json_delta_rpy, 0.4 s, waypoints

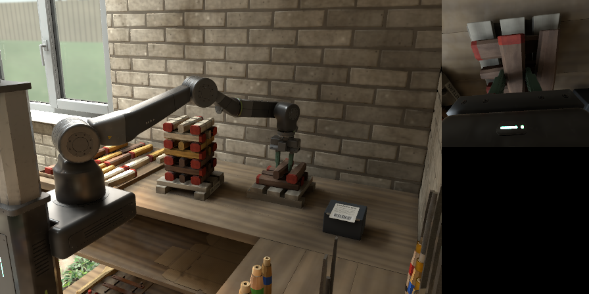R 697 -436 110, 0 1 -100, 3 -100 -1, 39. Base. Camera -689 -893 625, 84 45 -29, 48 -88 1

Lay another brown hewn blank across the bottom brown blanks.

{"arm": {"position": {"x": -0.4, "y": 0.0, "z": -6.7}, "rotation": {"roll": -0.2, "pitch": -0.4, "yaw": 0.0}, "grip": 0.49}, "base": {"forward": 0.1, "left": 0.1, "turn_left": 0.0}}
